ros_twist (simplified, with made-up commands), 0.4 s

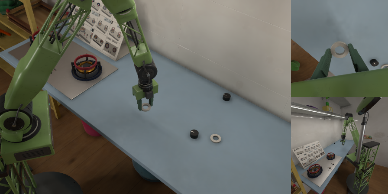R 630 -19 972, 0 0 -100, 97 23 0, 49. Base. Camera 344 -1048 2077, 19 69 -70, 96 -27 0

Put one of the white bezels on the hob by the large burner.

twist: {linear: {x: -0.016, y: 0.092, z: 0.013}, angular: {x: -0.01, y: -0.01, z: 0.04}}
gripper: {position: 0.040}
cmd_vel: {linear: {x: 0.000, y: 0.000}, angular: {z: 0.000}}
